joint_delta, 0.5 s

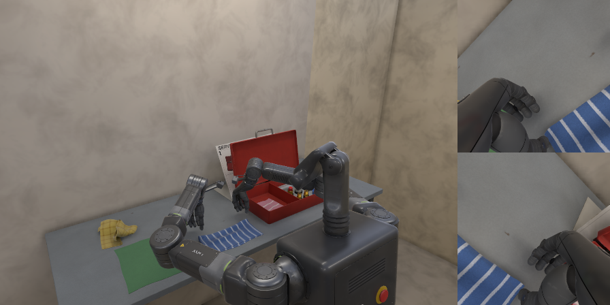R joints 94 26 -77 73 70 -81 39, 625 -123 62, -24 -1 -97, 96 13 -24, 36, tips 15 21 125, 21 72 126, 4 72 125, -13 72 121, -28 75 109. L joints 92 23 -74 72 66 -83 41, 625 99 61, -24 0 -97, -96 11 24, 37, tips 15 -21 124, 21 -73 126, 4 -73 125, -12 -73 122, -28 -74 109. Torso joints 207. Base. Camera -380 598 782, 79 -51 -34, -55 -84 -1

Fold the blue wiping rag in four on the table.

R495567517624528551405500t500499500i500501500m500501500r500500500l500500500 L502541514560541562364501t500500501i500500500m500501500r500500500l499500500
